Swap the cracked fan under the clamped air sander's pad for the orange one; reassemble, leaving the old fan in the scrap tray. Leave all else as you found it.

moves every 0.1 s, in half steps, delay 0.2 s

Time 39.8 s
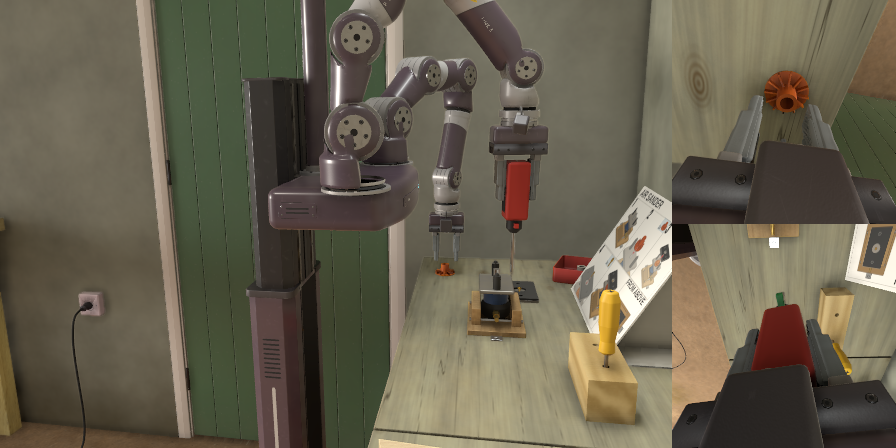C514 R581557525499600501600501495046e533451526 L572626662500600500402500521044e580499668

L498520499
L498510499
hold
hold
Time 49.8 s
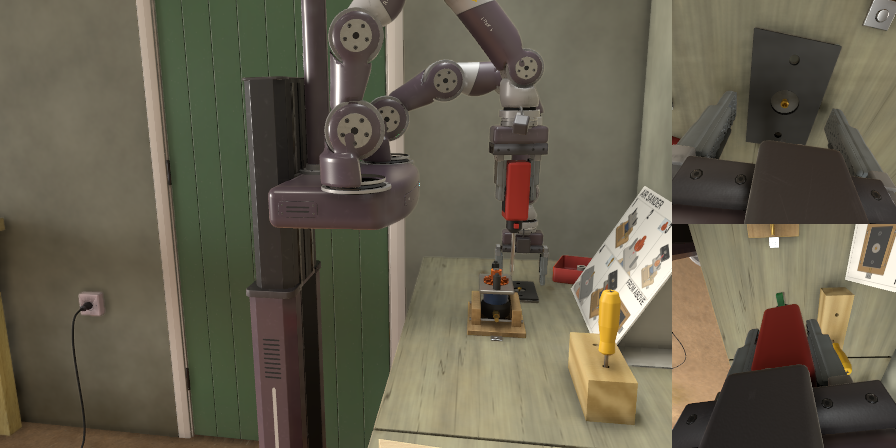C514 R581557525499600501600501495046e532451526 L612629615500600500402500521094e602502615

hold
L497500500
L497502500
L497508500
L496516499
L496520499
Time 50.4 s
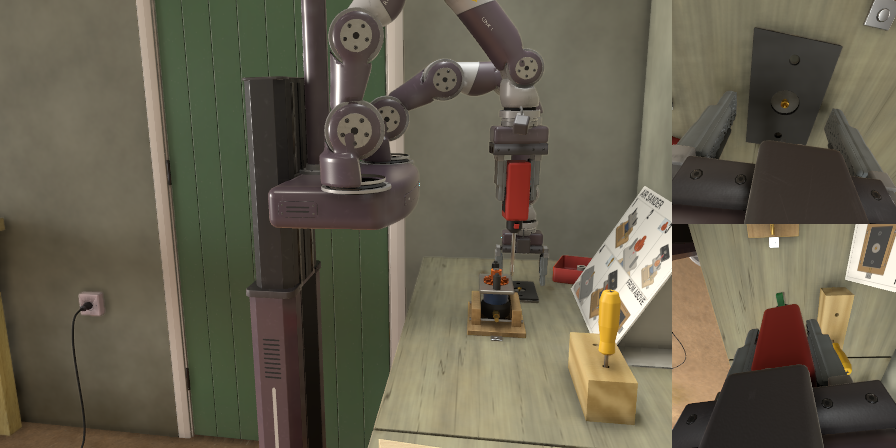C514 R581557525499600501600501495046e533451526 L612629615500600500402500521094e602503615

L497520500
L498518499
L498512499
hold
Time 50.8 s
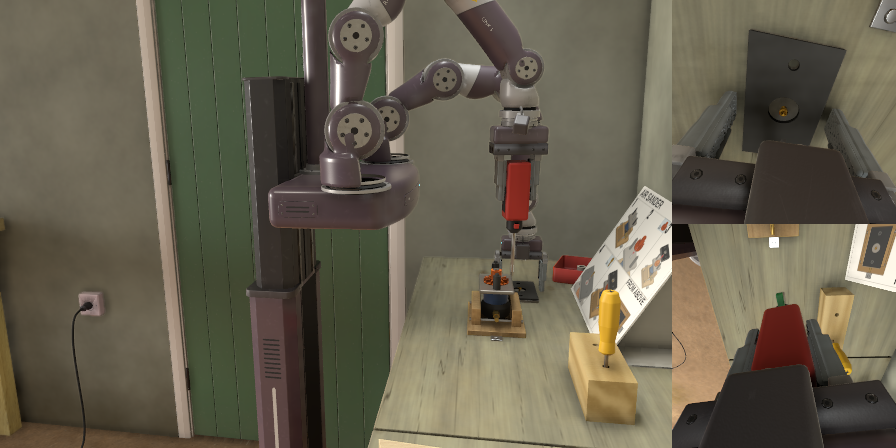C514 R581557525499600501600501495046e533451526 L611634615500600500402500521094e602508615

hold
hold
L497498500500500500460
L497498500500500500460
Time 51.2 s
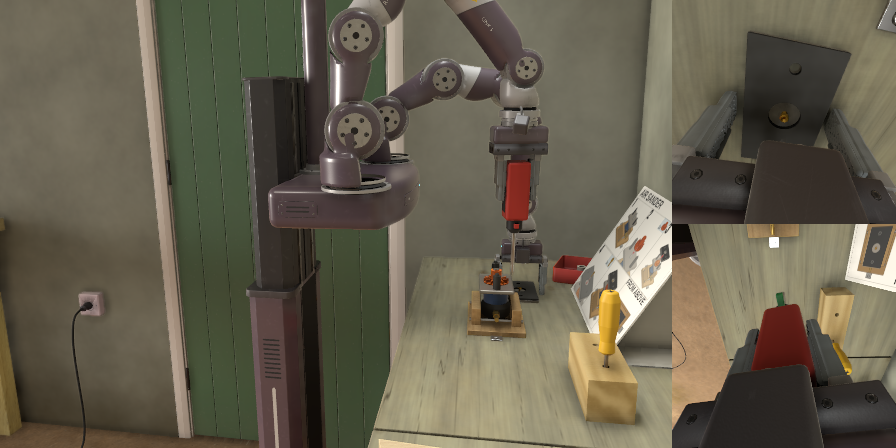C514 R581557525499600501600501495046e533451526 L611635615500600500402500521094e601508615

L497498500500500500460
L497498500500500500490
L497498500500500500490
L497498500500500500490
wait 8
L496490499
L496480499
L498464499
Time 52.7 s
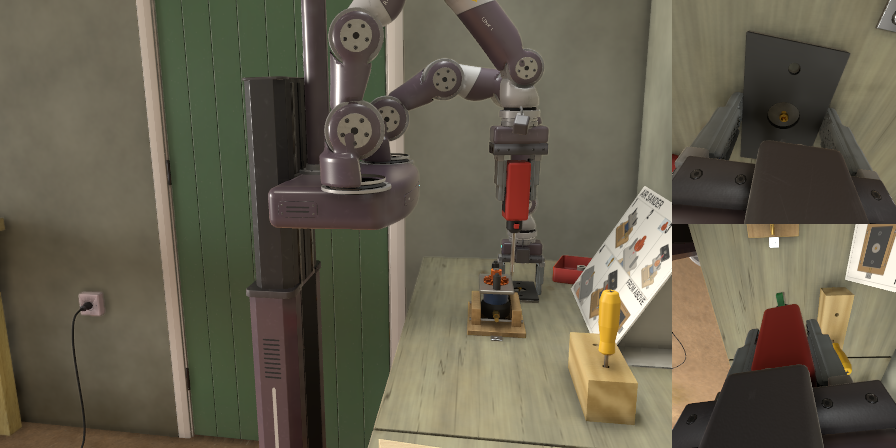C514 R581557525499600501600501495046e533451526 L611635615500600500402500521080e601508615

L498446499
L498420499
L496402499
L492394491
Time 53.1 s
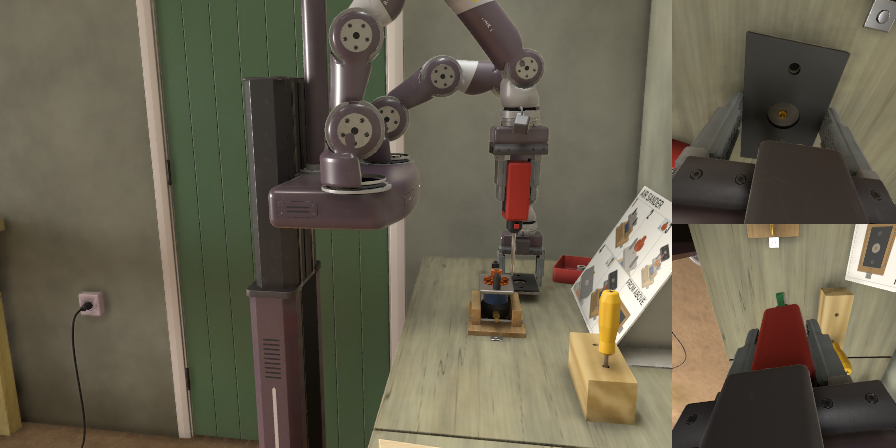C514 R581557525499600501600501495046e533451526 L611626615500600500402500521080e599497615

L484396478
L470412454
L459434432
L449460415
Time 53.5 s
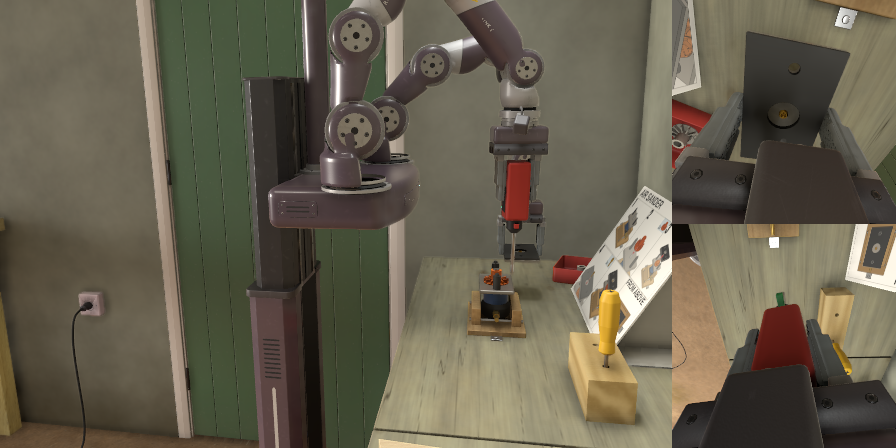C514 R581557525499600501600501495046e533451526 L609604612501600500402501521080e589477611

L444482409
L441494403
L441496403
L443496407
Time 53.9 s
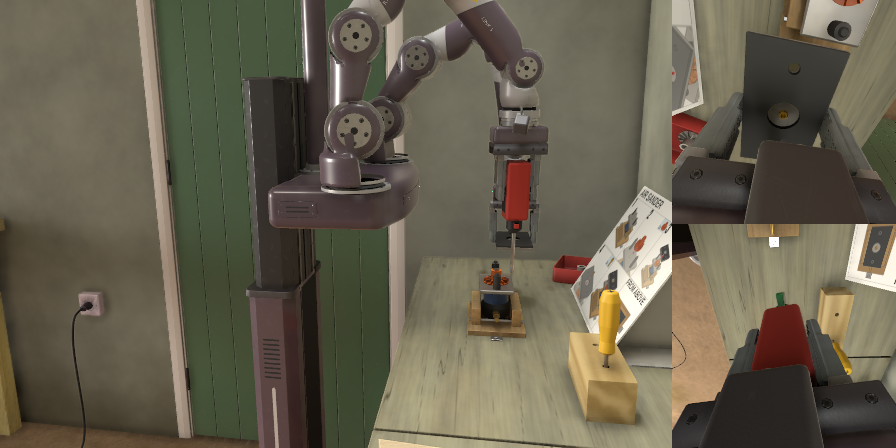C514 R581557525499600501600501495046e533451526 L599597593500600501402500520080e580472597

L446498413
L457504431
L471512452500500500500
L484518475
